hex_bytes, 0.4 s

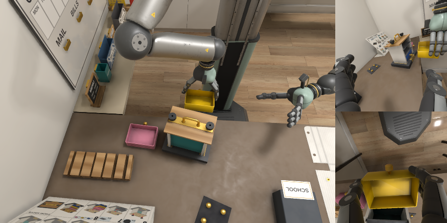R 121 782 556, -6 98 -18, 99 3 -15, 123, tips 0 -75 145, 23 48 149, 0 66 146, -23 66 146. L 370 689 414, -93 12 -35, -27 44 85, 126, tips 0 88 138, 23 -86 139, 0 -86 139, -23 -86 140. Base. Camera 1661, -3 86 51, 100 3 0

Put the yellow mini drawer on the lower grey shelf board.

63F7A28738097CAA542508008008008008008008008008008008008007FE7FE802800800800000800800800800800800800800800800800800800800800
